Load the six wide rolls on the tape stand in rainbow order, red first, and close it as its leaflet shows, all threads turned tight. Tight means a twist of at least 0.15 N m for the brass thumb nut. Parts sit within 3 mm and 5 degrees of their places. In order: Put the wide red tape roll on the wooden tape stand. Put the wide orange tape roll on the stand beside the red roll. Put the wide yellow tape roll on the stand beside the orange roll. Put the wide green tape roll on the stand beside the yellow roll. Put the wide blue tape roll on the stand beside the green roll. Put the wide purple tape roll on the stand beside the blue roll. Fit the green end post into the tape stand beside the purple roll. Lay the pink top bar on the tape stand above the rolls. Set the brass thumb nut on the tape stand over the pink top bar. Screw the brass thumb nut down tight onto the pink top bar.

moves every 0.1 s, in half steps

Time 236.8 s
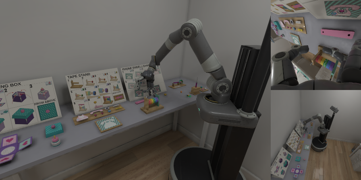C524 R512621518456580458574558533041t500466658i530623659m500531660r470625657e582507479

R495510498
hold
hold
R503508501497500499500
R503518503
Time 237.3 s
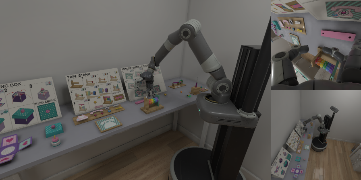C524 R510623518456580459574558535041t500466658i530623659m500531660r470625657e581508480

R503522503
R503522501
R500516500
R497510499
R493506494
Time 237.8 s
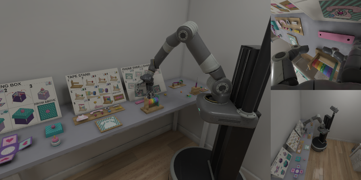C524 R511628519457580458574558534041t500466658i530623659m500531660r470625657e578510481

R486502489
R475500483
R468500477
R464500474
R464500474i500502498
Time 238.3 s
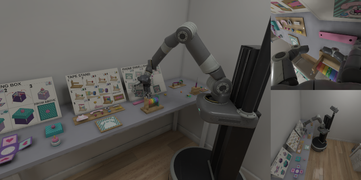C524 R504629514457580458574558534041t500466658i530623659m500531660r470625657e576511479

R465500476
R465500476i500503497
R464500474i500503497
R465498476
R465498476
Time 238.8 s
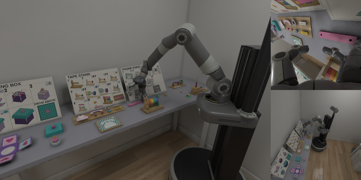C524 R494629507457580458574558534041t500466658i530623659m500531660r470625657e573513475

R465500476
R471500480
R481500487i500502498
R493494494i500503497
R500488500
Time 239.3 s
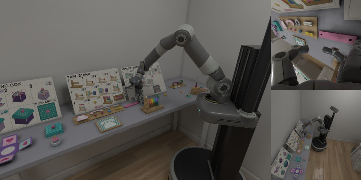C524 R488628502457580458574558534041t500466658i530622659m500531660r470625657e571514473

R503478503
R501470502
R500462500
R500460500
R500474500
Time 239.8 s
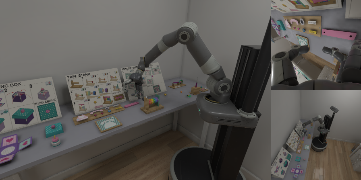C524 R488620503456580458574558534041t500466658i530622659m500531660r470625657e575511472

hold
R500500500
hold
hold
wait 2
R498500501
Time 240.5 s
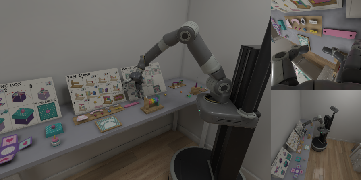C524 R488618503457580458574558534041t500466658i530622659m500531660r470625657e576511472

hold
hold
hold
R482512499499504498500
R462522497498510495500e464526488
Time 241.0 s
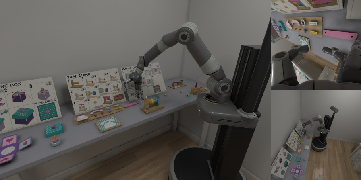C524 R485620503457580458575558532041t500466658i530622659m500531660r470625657e574512472

R450524496493526485500
R453518493489542476500
R465516491487554471500
R477516493486560469500
R489516494486564469500
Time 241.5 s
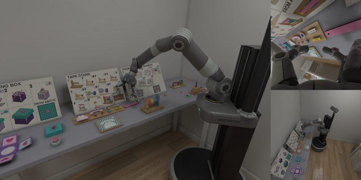C524 R475626501461586467592537487041t500466658i530622659m500531660r470625657e565520463

R497516497486564469500
R504516498487566471500
R510520502488566473500
R517522503488566473500
R521522508488566473500e483534453
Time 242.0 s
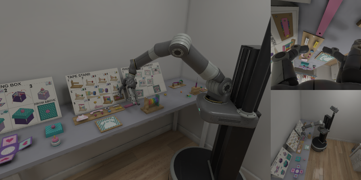C524 R478631502469592478571507430041t500466658i530622659m500531660r470625657e561526451

R524522509491562475500e483534457
R524522509493552479500
R524520509495538485500
R521518508498522490500
R513512505500510496500
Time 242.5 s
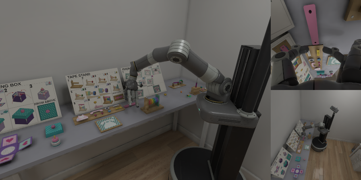C524 R484636504476596484540495409041t500466658i530622659m500531660r470625657e557533443

hold
R500500500500500500500
hold
R500502500
R499512498
R497522499
R497530499498498501500
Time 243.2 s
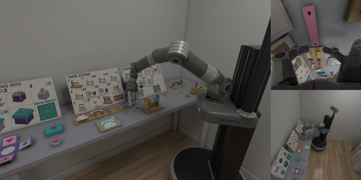C524 R484639504476596484540495408041t500466658i530622659m500531660r470625657e556534443

R497534499
R498530501
R499522498
R500514500
R501510502
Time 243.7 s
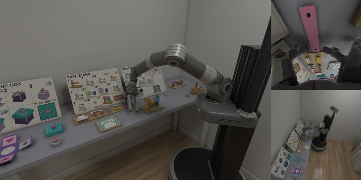C524 R484646504475595483541494409041t500466658i530622659m500531660r470625657e554538444

hold
hold
hold
Rt500506499i500503497m500495500
hold
R500500500500498500500
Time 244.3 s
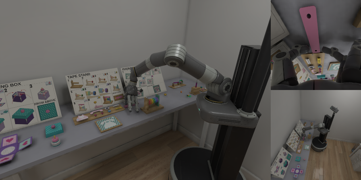C524 R484647504475595483541494409034t500470658i530622660m500528660r470625657e554538444

Rt500503500i500503497m500495500
Rt500502500m500495500
R500500500500498500500t500503500
Rt500503500m500495500
Rt500504500m500495500
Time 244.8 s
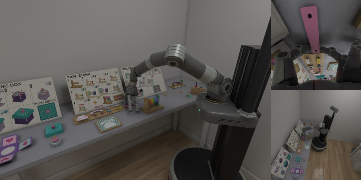C524 R484647504476595483542494410025t500473658i530621660m500522660r470625657e553538444

Rt500504500
Rt500500499m500498499
R499496498t500503497i500501499m500493496r500496503
R497480499503498501500t500506496i500497503m500488493r500493506
R494460501505492502500i500493505r500493506
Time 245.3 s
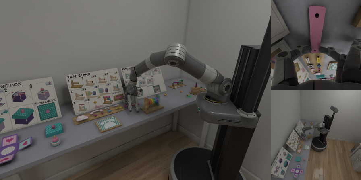C524 R483645504475595483543495410020t500475657i530619662m500519659r470621660e554537444

R486448502513470501500t500508497i500492506m500488495r500492506
R478442505521448502500i500492506r500492506
R475444509524436500500t500509496i500492505r500492506
R477448512526430499500i500493504r500492505
R479454512524428500500i500496502m500488494r500492505
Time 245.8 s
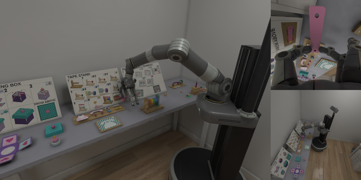C524 R479632506480597490576509435020t500475658i530608670m500519660r470611668e558531446

R485458511523426498500i500494503r500493504
R495458509523426496500i500493504r500492504
R503462507521426497500
R511464506518426496500i500495502r500494503
R520466504516426493500r500494503
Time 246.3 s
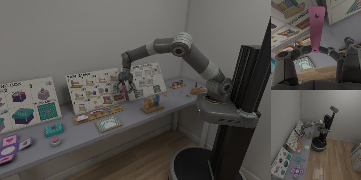C524 R477620508486599499599514504020t500475658i530599675m500519660r470600674e562524451

R530470500516426491500
R540474497515426489500i500497501r500497501
R551474497514428487500
R558478494511428484500
R566480490510428483500
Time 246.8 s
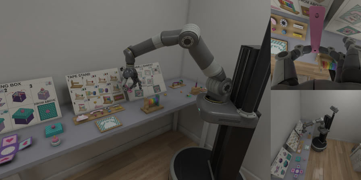C524 R490612508495600506567499574020t500475658i530595676m500519660r470594676e573514453

R572482490507430482500
R579484486506432480500
R583488485505434478500
R587492483503436477500
R589496484502438475500
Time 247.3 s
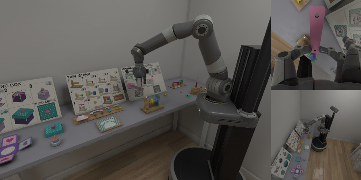C524 R509609505505599512513487598020t500475658i530594676m500519660r470594676e590502455

R591500483501438473500
R590504481499440472500
R580510484497446473500
R567516488498454477500
R551522491499472483500
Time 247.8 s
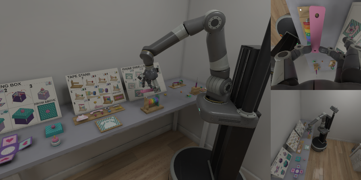C524 R533609501518597519455491589020t500475658i530594676m500519660r470594676e603496459

R534522493498488490500
R518516496498496496500
hold
R502500499
hold
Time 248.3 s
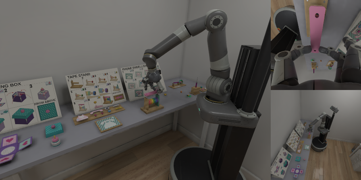C524 R539613500522596520446495584020t500475658i530594676m500519660r470594676e604496459

hold
R501506502498502501500
R501510502496504502500
R500510500
R500508500499502503500
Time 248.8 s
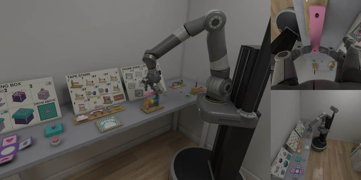C524 R539615500522596518448496585020t500475658i530594676m500519660r470594676e603496459

R500508500
R500508500
R500508500
R500508500
R501508502
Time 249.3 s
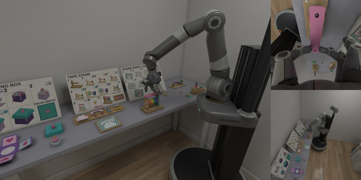C524 R539617500521596518448495585020t500475658i530594676m500519660r470594676e603497459

R500510500
R500512500e491504489
R500510500e491504491
R500506500
R501502502500500500500
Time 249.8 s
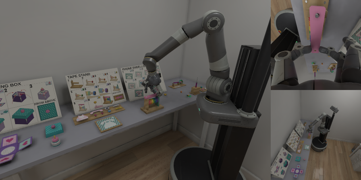C524 R539620500521596518448495585020t500476658i530594676m500519660r470594676e601497457

hold
hold
Rt500504498m500493497
Rt500499500m500499500
R500500500t500498500m500501500
Rt500497500m500503500
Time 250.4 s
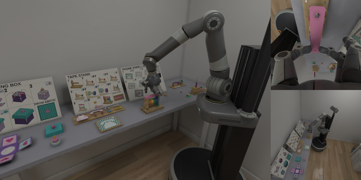C524 R539620500521596518448495585021t500475658i530594676m500519660r470594676e601497458

Rt500496500m500505500
Rt500491501i500514493m500511500r500514493
Rt500500501i500517491m500502500r500520489
R500484500t500498500i500517490m500505500r500522486
R501462502i500516489r500516489
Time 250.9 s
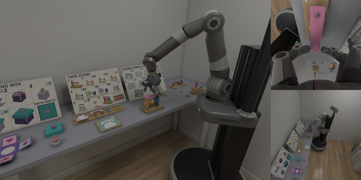C524 R539619500521596518448495585033t500470659i530608670m500526660r470609669e602497458

R507442515495486502500i500513490r500511491
R515428533490468507500i500510492r500507495
R528440553487454510500i500506495
R538464571485444511500
R542492580488440508500r500501499
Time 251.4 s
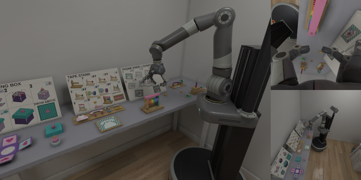C524 R545604511508599513423498564036t500469658i530624657m500529660r470624658e621492469

R545512585492438506500
R545526581494442505500
R541532576495446502500
R537534573496450502500
R535538568496454502500
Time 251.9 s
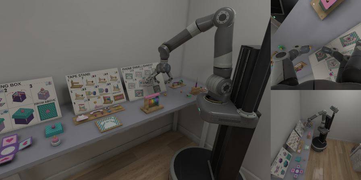C524 R556610532498600508401497515036t500469658i530625657m500529660r470624657e623492472

R535540563496456502500
R533544560496456502500
R531548559496458502500
R530550557496458502500
R528556553495458504500
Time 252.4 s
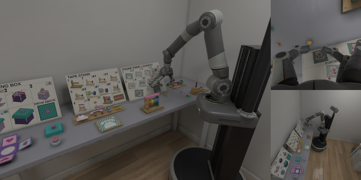C524 R564621547495600502402496478036t500469658i530625657m500529660r470624657e605496477

R527560549494462505500e442530552
R520554535495472504500e452528545
R511544519499484503500
R505524506
hold
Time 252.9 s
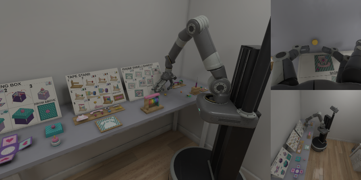C524 R569636557493600496412492454036t500469658i530625657m500529660r470624657e594502487

R500500500
hold
hold
R500510500
R499522498498500501500
